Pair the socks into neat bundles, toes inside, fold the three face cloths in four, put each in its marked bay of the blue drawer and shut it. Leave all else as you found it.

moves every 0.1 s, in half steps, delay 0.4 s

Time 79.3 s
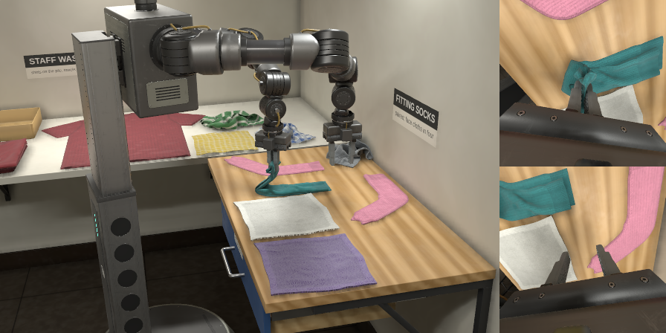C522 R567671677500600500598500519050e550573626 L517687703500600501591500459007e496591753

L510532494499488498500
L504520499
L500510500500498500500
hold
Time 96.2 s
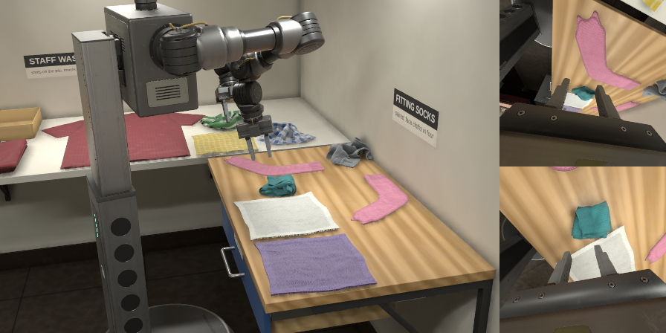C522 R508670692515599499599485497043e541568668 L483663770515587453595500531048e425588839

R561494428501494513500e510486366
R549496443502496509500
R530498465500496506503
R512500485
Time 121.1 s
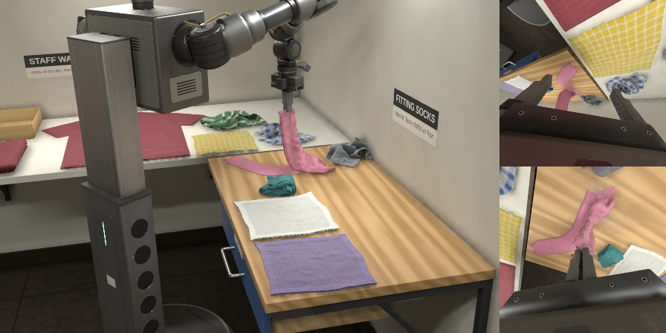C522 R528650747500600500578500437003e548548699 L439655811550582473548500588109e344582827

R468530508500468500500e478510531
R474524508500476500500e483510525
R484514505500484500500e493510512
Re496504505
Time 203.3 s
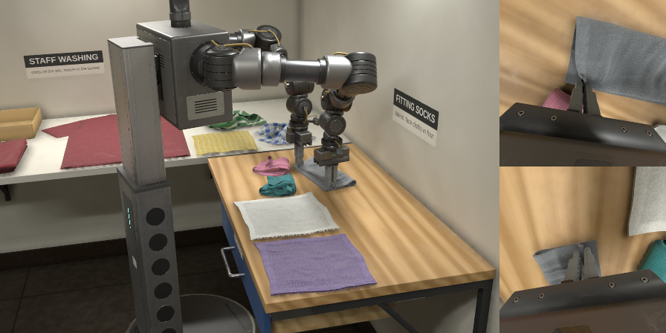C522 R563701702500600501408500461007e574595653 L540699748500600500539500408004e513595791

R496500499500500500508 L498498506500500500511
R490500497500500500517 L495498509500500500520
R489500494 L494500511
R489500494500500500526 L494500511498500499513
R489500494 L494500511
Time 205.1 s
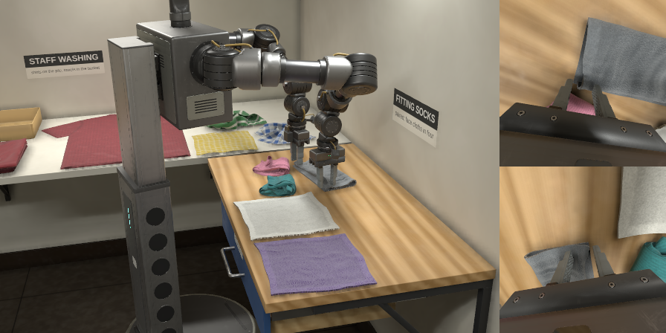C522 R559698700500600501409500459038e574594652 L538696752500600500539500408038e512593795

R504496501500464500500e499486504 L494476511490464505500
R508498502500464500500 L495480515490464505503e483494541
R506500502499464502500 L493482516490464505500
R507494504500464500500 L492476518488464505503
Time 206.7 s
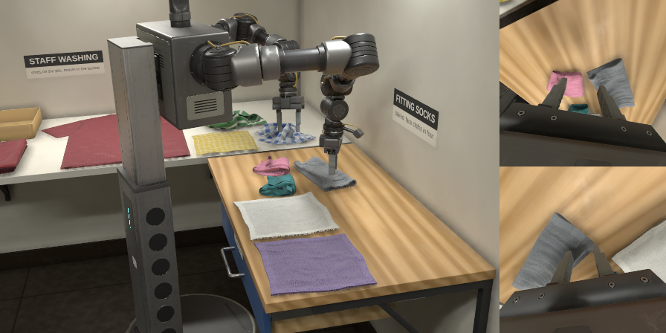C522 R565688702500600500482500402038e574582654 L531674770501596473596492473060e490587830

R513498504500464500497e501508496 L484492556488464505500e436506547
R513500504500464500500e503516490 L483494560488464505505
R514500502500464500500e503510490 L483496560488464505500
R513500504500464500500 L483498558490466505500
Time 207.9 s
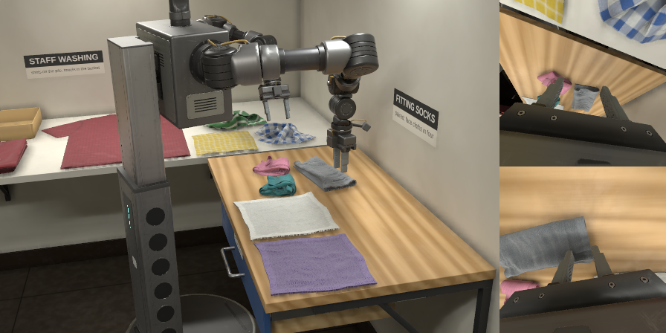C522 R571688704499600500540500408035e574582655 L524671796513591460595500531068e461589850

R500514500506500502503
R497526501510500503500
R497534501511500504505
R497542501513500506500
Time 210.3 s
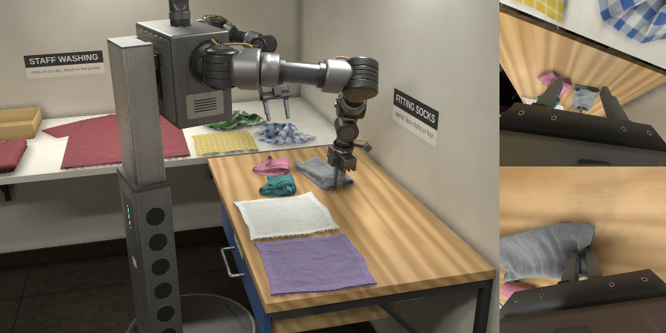C522 R569702708492598520539521410010e574597645 L524671796513591460595500531068e462589850

hold
hold
hold
R498498499498500499500
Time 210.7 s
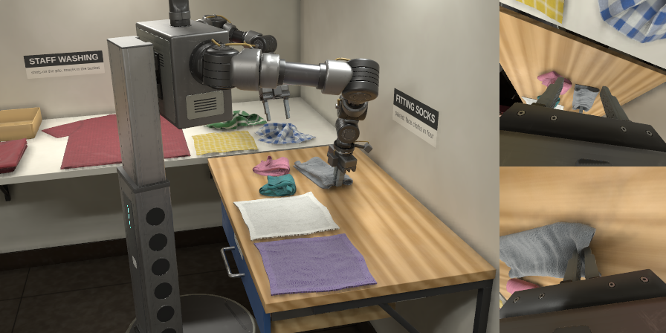C522 R569702709490597523538525411009e574597644 L524671796513591460595500531068e462589850

R497492501
R496478507494500498500
R496466511492500498500e504468527
R495458515491500495500
R493460516489500496500
R491460522490500497500
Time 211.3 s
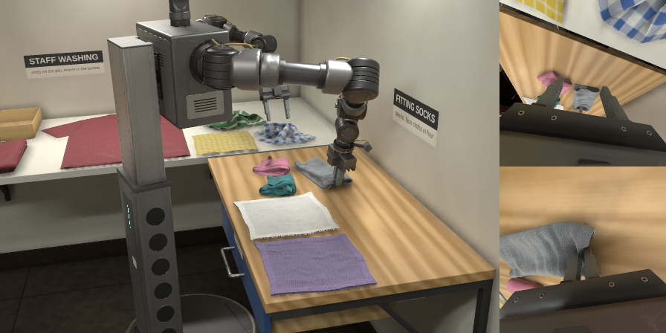C522 R568700709491597521538523411008e574596644 L524671796513591460595500531068e462589850

R488466525490500497500
R486470529492500498500
R486474531492500498500
R486476536493500496500
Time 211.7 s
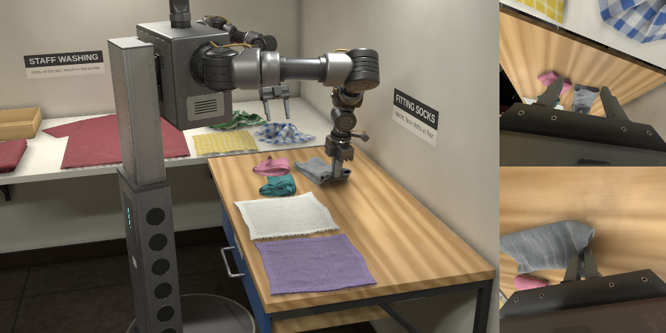C522 R567693712493599515539517409008e574589652 L524671796513591460595500531068e461590850

R484480535491500495500
R484482537490500497500
R483484539492500498500
R485486539492500498500
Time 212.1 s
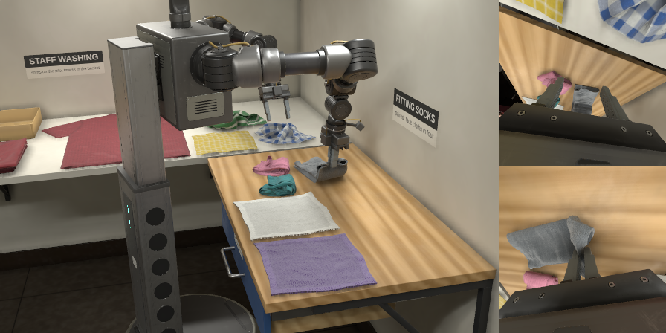C522 R565687718495599510539512409008e573585660 L524671796513591460595500531068e461590850

R484490535493500496500
R491494522
R495498509
hold
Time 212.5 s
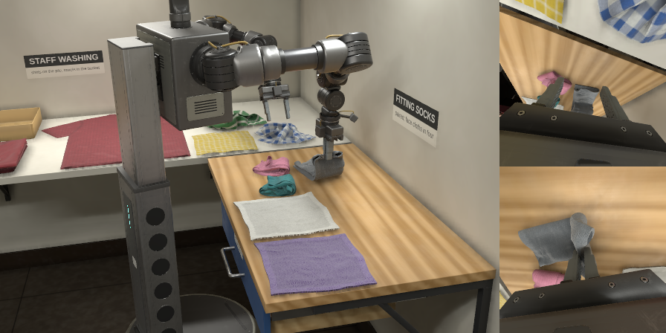C522 R561684726498600505539506408008e571582672 L524671796513591460595500531068e461590850

hold
hold
hold
R493500516496500499500
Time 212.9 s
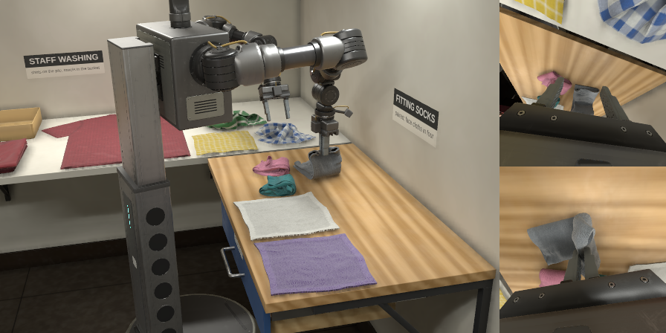C522 R560683730499600503539503408008e570582676 L524671796513591460595500531068e461590850

R486500531492500498500e481496553
R483500541492500498500e476494562
R483502541493500496500
R483504539493500496500
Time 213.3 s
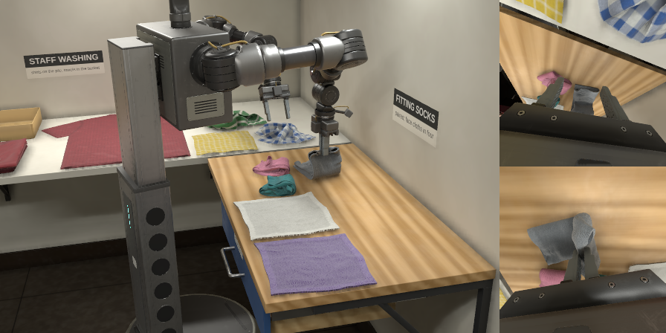C522 R560683730499600503539503408008e569582677 L524671796513591460595500531068e461590850

R483506539491500495500
R483508539490500497500
R484514537490500497500
R484518535493500496500
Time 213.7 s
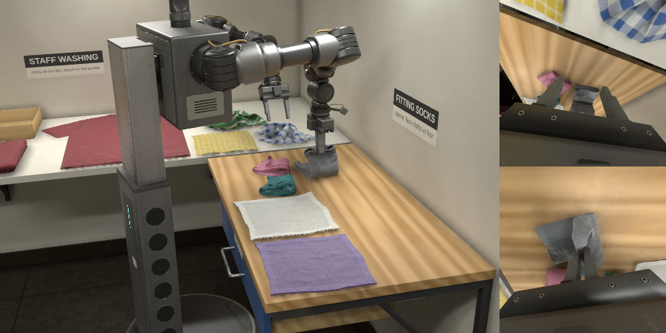C522 R556683738501600498539497408008e564582689 L524671796513591460595500531068e461590850

R488524532493500496500
R489530528491500495500
R490534524491500495500
R491538520491498495500
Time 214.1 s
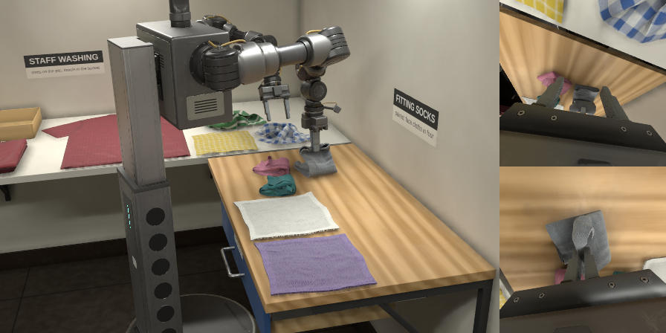C522 R553685745503600492539491408008e557585701 L524671796513591460595500531068e461590850

R493538515491498495500
R496530507493500496500
R499520504494500498500
R500510500
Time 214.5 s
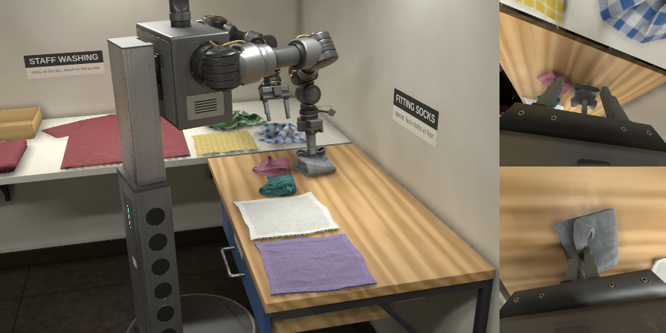C522 R551692751506599486539485409008e549591711 L524671796513591460595500531068e461590850

hold
hold
hold
R499500504506500502510
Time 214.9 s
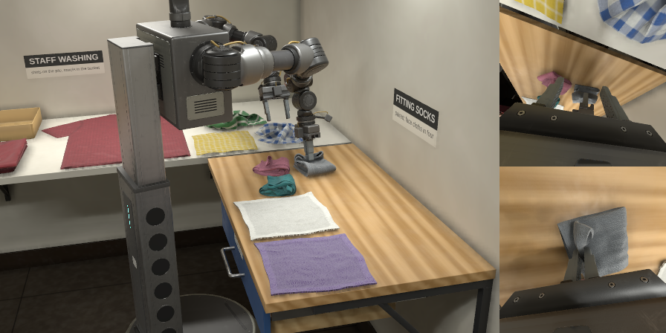C522 R550697753508598481539480410008e545595715 L524671796513591460595500531068e461590850

R498502508511500504520
R498502508513500506500
R495500509513500506528
R494498511513500506500
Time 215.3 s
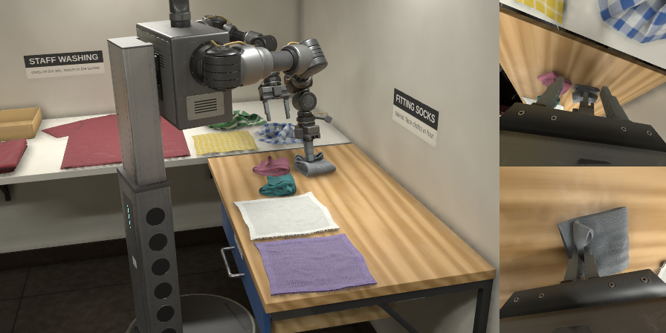C522 R550697753507598482539481410008e545595714 L524671796513591460595500531068e461590850

R494496513515500505510
R494496511515500507500
R497498510513500506500
R498498506
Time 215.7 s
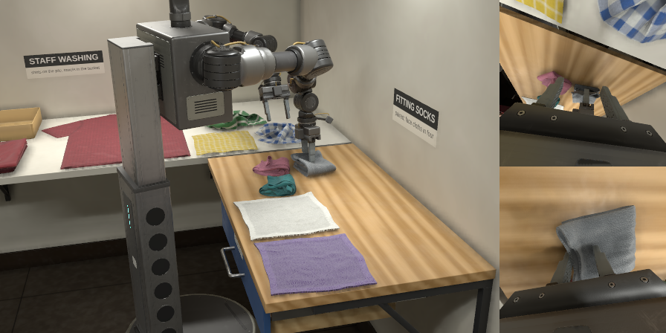C522 R549698755503600491540491409038e550595710 L524671796513591460595500531068e461590850

R497500503504500501500
hold
R500500500
hold
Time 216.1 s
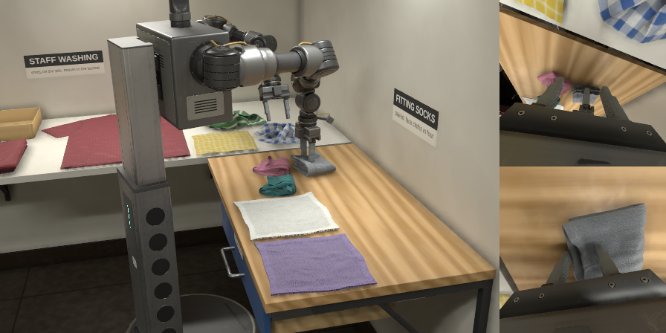C522 R548697757500600500540500408048e553595706 L524671796513591460595500531068e461590850

hold
R499502504
R495504509
R490506518
R489504522
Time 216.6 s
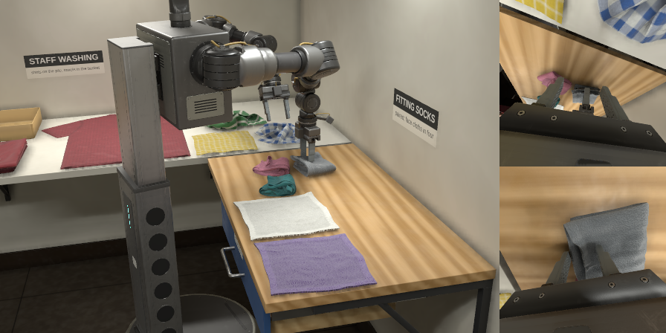C522 R548697757500600500540501408048e554595705 L524671796513591460595500531068e461590850

R488502525
R490502524
R489502526
R491500520
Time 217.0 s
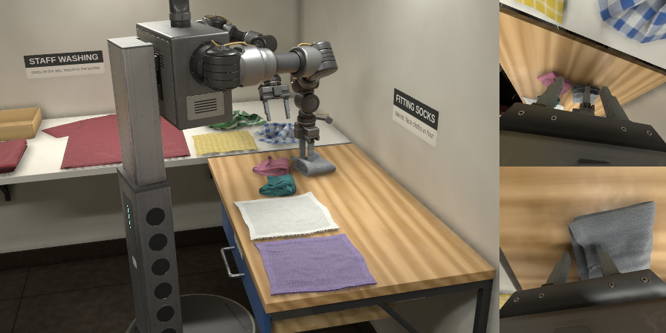C522 R547698760500600500540500408048e551596708 L524671796513591460595500531068e461590850

R493500515
R497492510
R495480509
R499458502500502500500
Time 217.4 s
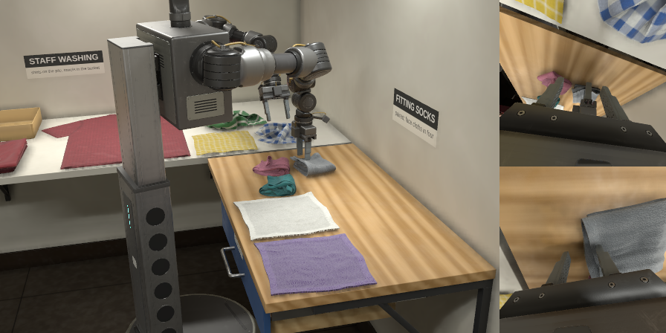C522 R544698766500600500540500408048e547597712 L524671796513591460595500531068e461590850

R501436490500508500500
R509428467500512500500e536440466
R518444439500514500500
R524464413500512500500
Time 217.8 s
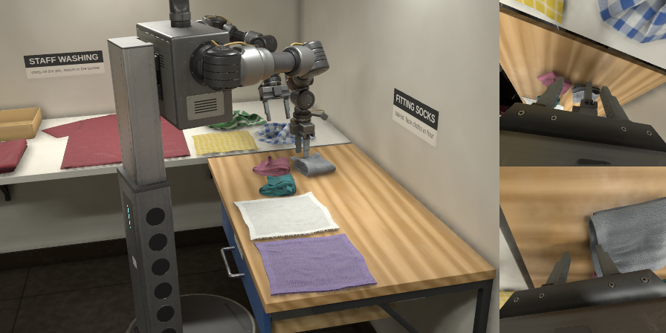C522 R544694767500600500539500408048e547595713 L524671796513591460595500531068e461590850

R527476404499512502500
R527478404499514502500
R523480409499516502500
R520480412500520500497
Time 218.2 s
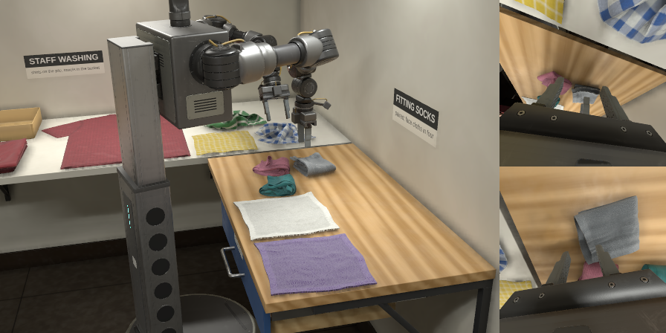C522 R547683756500600501531500405048e556585702 L524671796513591460595500531068e461590850

R518482418498528499500e534482423
R516484425498534499500e527484429
R513484427497536501500e523486430
R513484428499536502496e518490430
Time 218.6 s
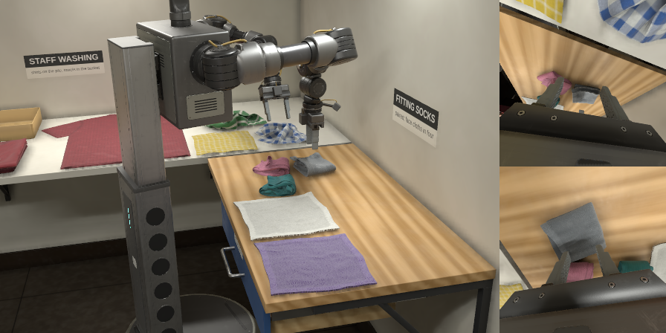C522 R552678737500600501520501402048e566582684 L524671796513591460595500531068e461590850

R513484427500536500500
R512486426500536500500
R510488425499536502500
R509490427499534502496
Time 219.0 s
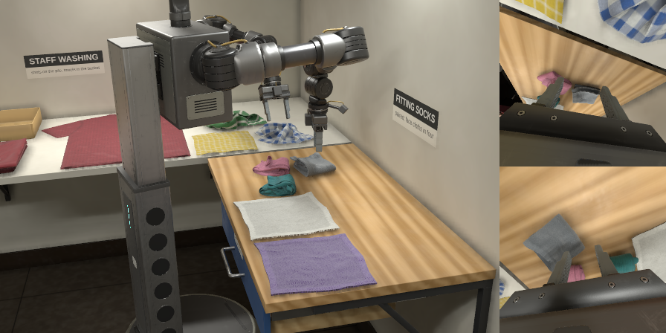C522 R555675722500600500496500400041e571579670 L524671796513591460595500531068e461590850

R508490429498534499500
R507494439498530499500
R505494458500522500500
R502498475500512500500
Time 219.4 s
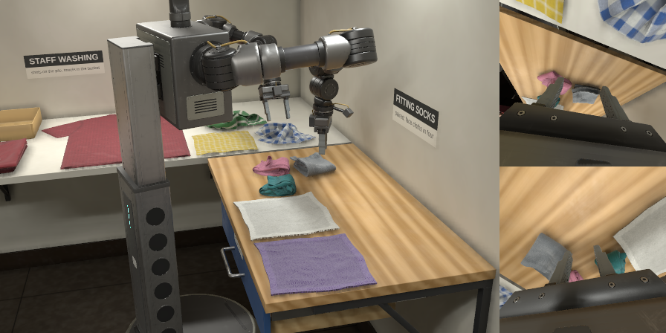C522 R557672707499600501471501404037e574578654 L524671796513591460595500531068e461590850

hold
R501500498
hold
hold
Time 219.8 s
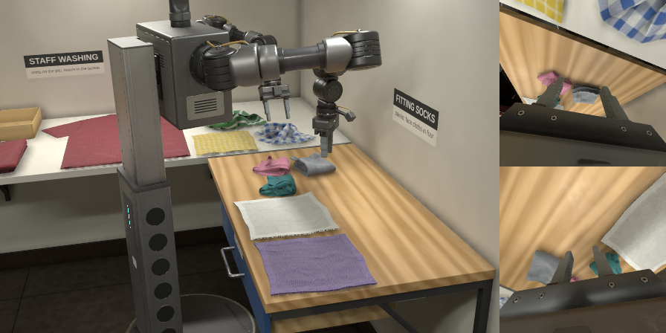C522 R558671698500600501456501410037e574578644 L524671796513591460595500531068e461590850

hold
B499500505
B498500514
B497500525
R497498503 L497500503 B496500535
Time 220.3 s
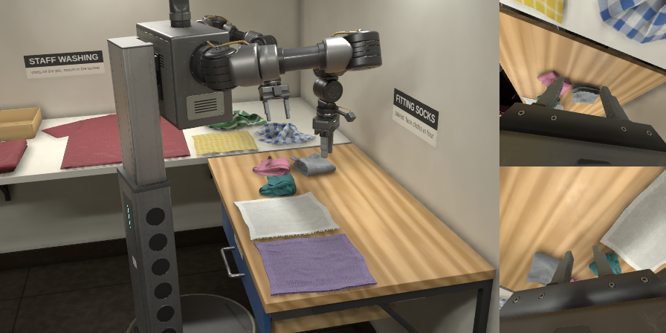C522 R558671697500600500455500411037e574577644 L524671796513591460595500531068e461590850

B495500544
L497500503 B494500553
R499500502 B493500560
B492499566
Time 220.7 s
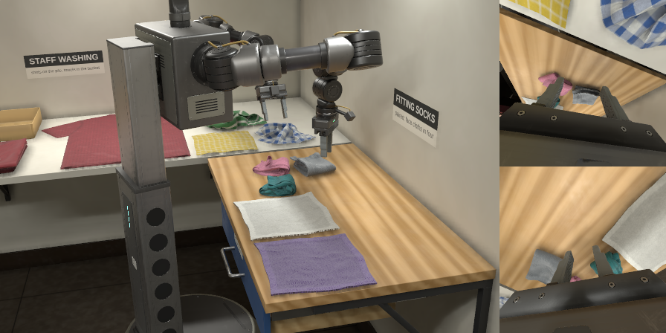C522 R558672703500600501460500409037e576577652 L519671800515591461593500536068e451590851

L498498499 B491499573
B490499578
L497498501500498500500 B490499581
B490499583
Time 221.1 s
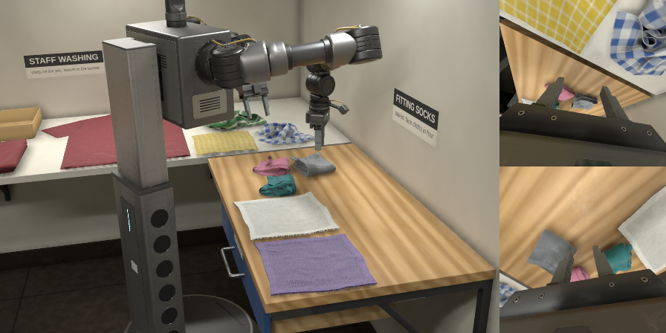C522 R553672721500600500475500403037e579578676 L499671811521591463587500550068e422590850

L498500499 B490499584
B489499583
R500500500 B489499583
B490499581
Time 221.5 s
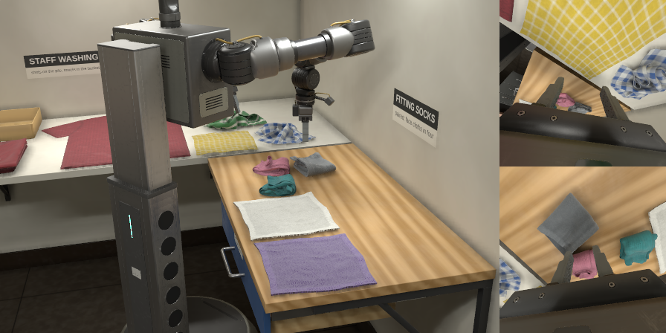C522 R541672745500600500497500400037e577578707 L468671820529591469573500569068e384590840

B491499575
B491499569
B492499563
B493500557
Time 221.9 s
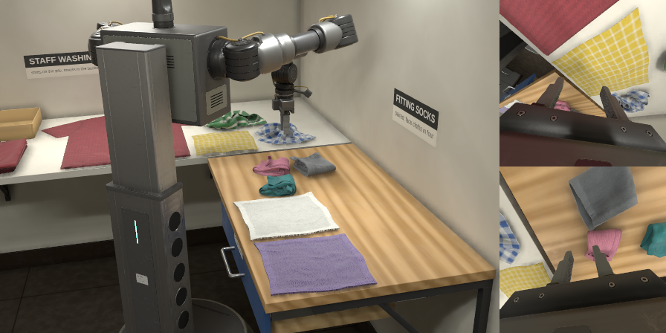C522 R523672766500600500521500402037e566578739 L434671822535591477554500584068e347590822

B494500549
R502500499 L503500501 B495500540
B497500530
R504500499 L504500501500502500500 B498500520
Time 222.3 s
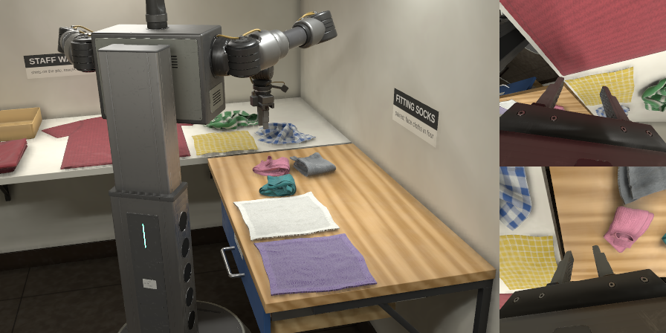C522 R504672780500600500540500408037e554578761 L406671817539591485536500593068e323590801

B499500510
R504500499 B495500502
L502500499 B487500499
R501498496500502500500 L501498498 B475500499
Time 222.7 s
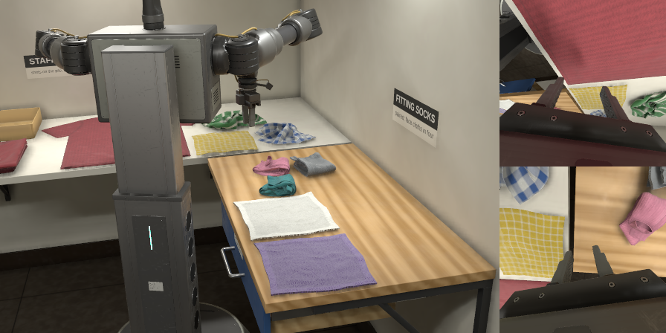C522 R493671786500600500550500413037e546578771 L392671812541591489526500597068e312590789

B463500500
B452500500
B444500500
B437500500
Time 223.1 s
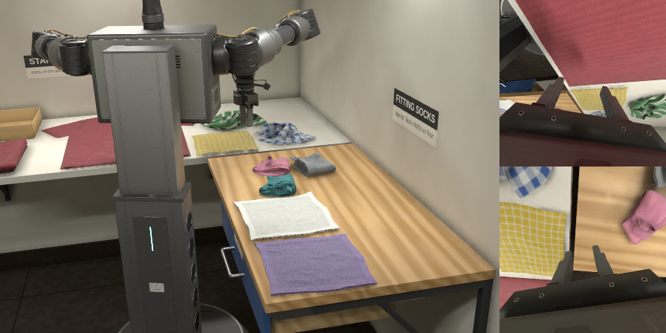C522 R492672784500600500551500414037e545578766 L391671810541591488526501597068e311590784

B434500500
R500500500 B432500500
B433500500
B436500500
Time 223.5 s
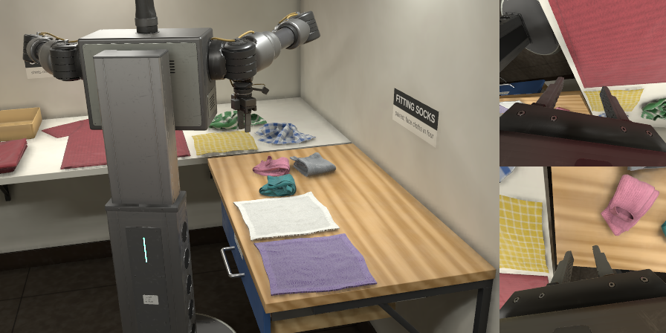C522 R490671763500600500550500413037e542577744 L388671788541591489526500597068e309590762

B442500500
B449500500
B459500500
B471500500
